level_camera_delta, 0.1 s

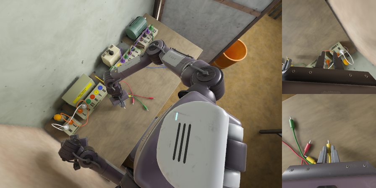R -75 1078 206, 17 95 -27, -83 -1 -55, 12. L -284 889 -26, -17 98 12, -97 -15 -17, 24. Base. Camera 1939, 4 97 25, 100 -5 0

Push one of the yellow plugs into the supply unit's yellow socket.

R492469504507495516488 L500500500500500500500 B500500500
